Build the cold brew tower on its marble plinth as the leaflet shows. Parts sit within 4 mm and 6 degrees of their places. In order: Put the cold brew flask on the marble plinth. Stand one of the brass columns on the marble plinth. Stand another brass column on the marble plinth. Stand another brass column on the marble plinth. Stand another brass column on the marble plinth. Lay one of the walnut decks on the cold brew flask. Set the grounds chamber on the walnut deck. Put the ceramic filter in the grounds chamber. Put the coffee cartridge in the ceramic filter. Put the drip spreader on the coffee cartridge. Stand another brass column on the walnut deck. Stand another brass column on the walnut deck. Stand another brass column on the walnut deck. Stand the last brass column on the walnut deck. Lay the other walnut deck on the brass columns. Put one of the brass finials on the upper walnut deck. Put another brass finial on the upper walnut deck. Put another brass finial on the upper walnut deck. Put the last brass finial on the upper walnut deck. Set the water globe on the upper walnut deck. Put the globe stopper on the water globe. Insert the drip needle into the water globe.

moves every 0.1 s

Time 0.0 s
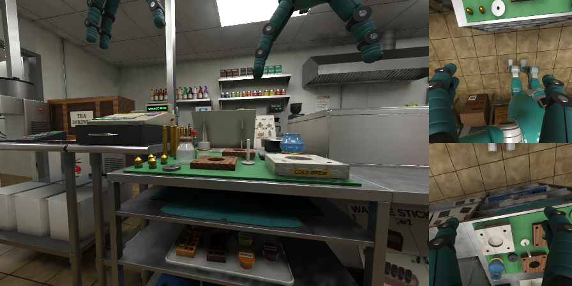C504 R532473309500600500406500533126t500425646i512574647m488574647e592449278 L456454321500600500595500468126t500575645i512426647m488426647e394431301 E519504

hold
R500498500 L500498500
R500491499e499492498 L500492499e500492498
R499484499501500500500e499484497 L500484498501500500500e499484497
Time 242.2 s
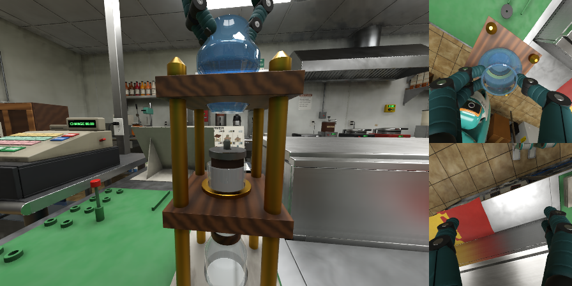C507 R597481259500600500408500540126t500425646i512574647m488574647e619449192 L501472304500600500592500540044t500531645i512470646m488469646e429427300 E524507

L500501500
hold
L500499500
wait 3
Lt500475492i500521494m500521495
L500500500t500488497i500510498m500510498
Lt500501500i500500501m500500501
Lt500501500i500498500m500498500
Lt500502500i500497500m500497500
Lt500503500i500497500m500496500
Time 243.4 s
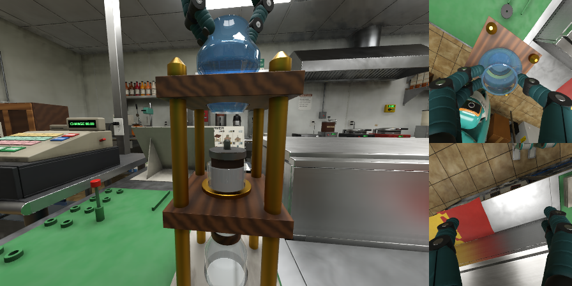C507 R597481259500600500408500540126t500425646i512574647m488574647e619449192 L501472304500600500592500540049t500533645i512467647m488467647e429428300 E524507

Lt500509500i500492500m500492500
hold
hold
Lm500498500
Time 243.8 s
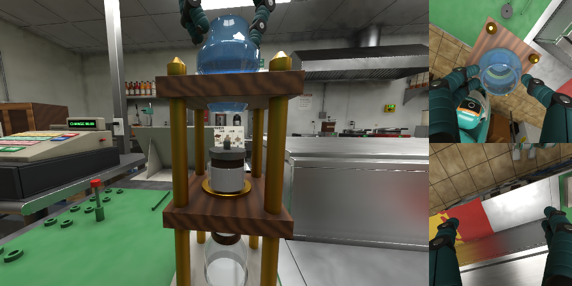C507 R597481259500600500408500540126t500425646i512574647m488574647e619449192 L501472304500600500592500540065t500542645i512460647m488459647e429428300 E524507

Lt500501501
L500497500
L500491500i500499500
L500484499t500504500i500496500m500496500
L500478499
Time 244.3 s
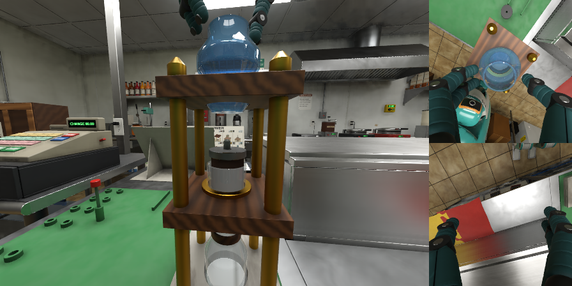C507 R597481259500600500408500540126t500425646i512574647m488574647e619449192 L501468304500600500592500540067t500543646i512459647m488459647e429426299 E524507

L498484507501503501500
L496499517501506501500i500498500
L493512529500510500500
L490518538499514499500
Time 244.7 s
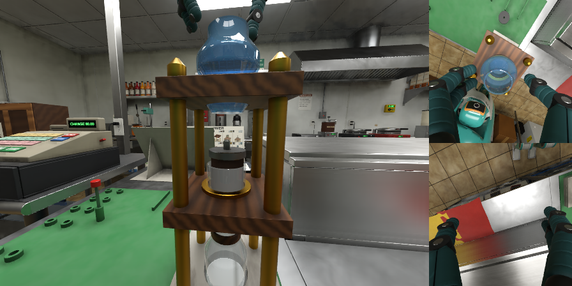C507 R597481259500600500408500540126t500425646i512574647m488574647e619449192 L500466311499600501595501531073t500546645i512455647m488456647e429428300 E524507

L489525540500515500500
L490532536500514500500
L492539531500512500500e491520510
L493544526501510500500e491519509
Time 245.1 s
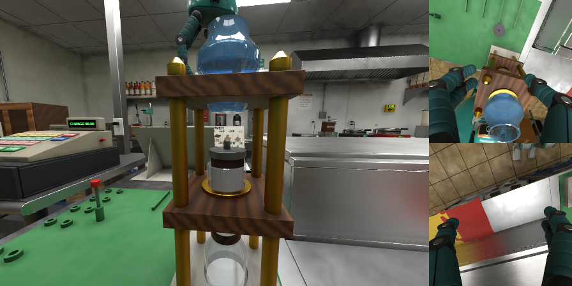C507 R597481259500600500408500540126t500425646i512574647m488574647e619449192 L495480327499600500599501511074t500546645i512455647m488456647e426437305 E524507

L494547521501508500500e492521509
L495548518500506499500e493522509
L496548516500505499500
L496550514500505500500
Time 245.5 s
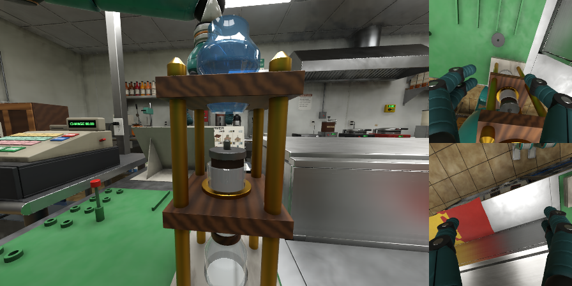C507 R597481259500600500408500540126t500425646i512574647m488574647e619449192 L493501336500600500600500500074t500546645i512455647m488456647e423447309 E524507

L497550511500505500500
L497550510500504500500
L497551509501503500500
L498551509501503499500
